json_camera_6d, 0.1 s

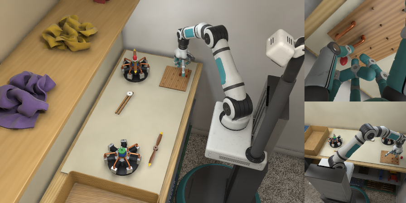R 195 -246 2106, 0 67 74, -96 -20 19, 20, tips 0 -18 147, 110 -36 130, 10 14 147, -11 14 147, 20 7 93. Base. Camera 1487, 0 -67 -74
{"arm": {"position": [0.195, -0.246, 2.106], "rotation": [-0.275, 0.714, -0.644, -0.961, -0.202, 0.186], "gripper": 0.020, "thumb": [0.000, -0.018, 0.147], "index": [0.110, -0.036, 0.130], "middle": [0.010, 0.014, 0.147], "ring": [-0.011, 0.014, 0.147], "little": [0.020, 0.007, 0.093]}, "base": [0.000, 0.000, 0.000]}

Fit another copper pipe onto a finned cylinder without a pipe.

{"arm": {"position": [0.194, -0.241, 2.110], "rotation": [-0.275, 0.714, -0.644, -0.961, -0.202, 0.186], "gripper": 0.020, "thumb": [0.000, -0.018, 0.146], "index": [0.111, -0.037, 0.129], "middle": [0.010, 0.014, 0.147], "ring": [-0.010, 0.014, 0.147], "little": [0.020, 0.007, 0.094]}, "base": [0.000, 0.000, 0.000]}
